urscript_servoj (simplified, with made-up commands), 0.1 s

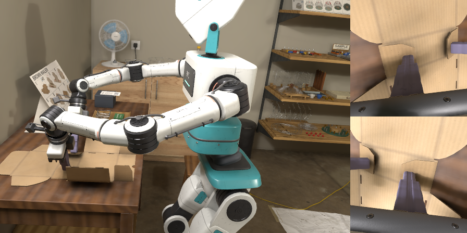R joints 78 25 -86 69 100 -66 42, 569 -43 32, 2 45 -89, -6 -89 -45, 0. L joints 74 26 -78 62 -81 74 -153, 577 84 27, -3 -46 -89, -5 -89 46, 0. Torso joints 331. Base. Camera 372 1118 604, -16 -93 -33, -99 14 9
right: servoj([1.3596, 0.4288, -1.5084, 1.1962, 1.7436, -1.1465, 0.7406])
right: rq_move(255)
left: servoj([1.2857, 0.4452, -1.3620, 1.0755, -1.4166, 1.2870, -2.6646])
left: rq_move(255)
set_torso([0.331])
set_base([0.000, 0.000, 0.0000])

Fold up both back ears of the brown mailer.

right: servoj([1.4297, 0.4507, -1.5100, 1.2429, 1.7286, -1.2374, 0.7515])
right: rq_move(225)
left: servoj([1.3336, 0.4671, -1.3650, 1.1021, -1.4197, 1.3412, -2.6351])
left: rq_move(254)
set_base([0.000, 0.000, 0.0001])
